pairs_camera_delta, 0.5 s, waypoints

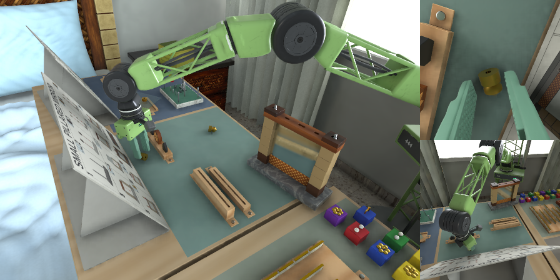R -216 45 877, 9 84 53, -43 51 -74, 34. Base. Camera 585, 4 -81 -59

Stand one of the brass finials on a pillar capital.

position x=+1 y=+16 z=+10 rotation rx=+0.0 ry=-0.1 rz=+0.1 | base forward=+0 left=+0 turn_left=+0.0
